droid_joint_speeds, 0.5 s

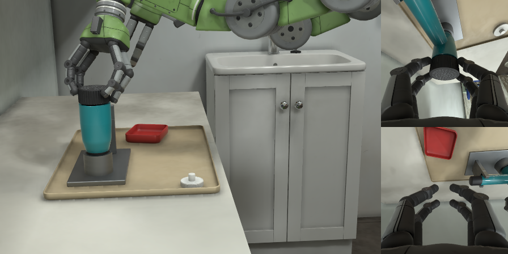R joints 4 -11 67 73 134 130 41, 578 -231 205, 44 -1 -90, 3 100 0, 21, tips 18 -19 146, 18 18 147, -18 18 147, -18 -18 147. L joints -31 43 19 49 91 145 119, 627 14 172, 20 45 -87, -92 39 0, 49, tips 19 32 146, 18 -33 146, -18 -33 147, -18 33 146. Torso joints 708. Base. Camera 492 1083 384, -4 -96 -26, -100 5 -2

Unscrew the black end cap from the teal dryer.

[0.00, 0.00, 0.00, 0.00, 0.00, 0.00, 0.00, 0.83, 0.000, 0.000, 0.000, 0.000, 0.000, 0.000, 0.000, 0.000, 0.000, 0.000, 0.000, 0.000, 0.10, -0.76, 0.36, 0.84, 0.72, -0.57, -1.15, 0.50, -0.002, 0.017, 0.000, 0.000, -0.012, 0.002, 0.000, -0.014, 0.000, 0.000, 0.015, 0.000, 0.000, 0.000, 0.000, 0.000]
